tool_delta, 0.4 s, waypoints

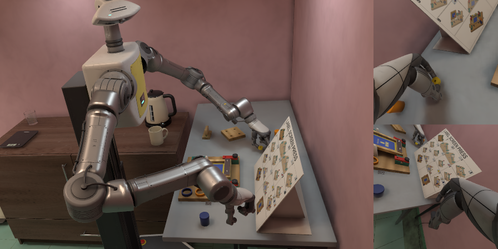R 89 770 815, 0 100 0, 76 0 65, 17, tips 16 27 122, 17 75 123, 7 47 80, -11 43 71. L 280 896 1424, 0 100 0, -77 0 63, 8, tips 17 -34 122, 18 -70 123, 7 -47 74, -11 -44 66. Base. Camera 922, -5 45 89, 99 11 0

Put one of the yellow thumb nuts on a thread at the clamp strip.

R500500500t501501500i500500500m500500500r500500500 L577514452500500490492t500494498i501507498m500500496r500499496
